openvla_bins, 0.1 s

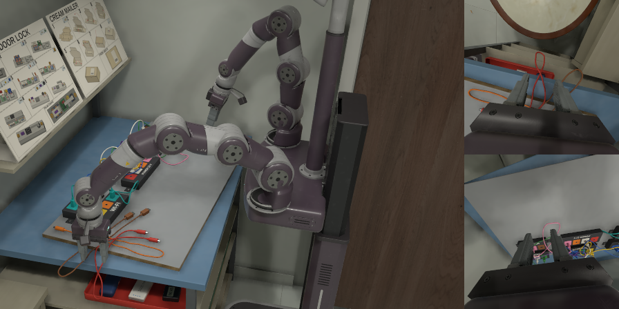R -75 -131 1917, -30 78 54, -27 48 -84, 36. L -394 290 1458, -5 86 51, -99 -10 6, 50. Base. Camera 1074, 6 -86 -51

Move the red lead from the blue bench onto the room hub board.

128 128 128 128 128 128 97 128 130 129 128 128 128 124 128 128 128
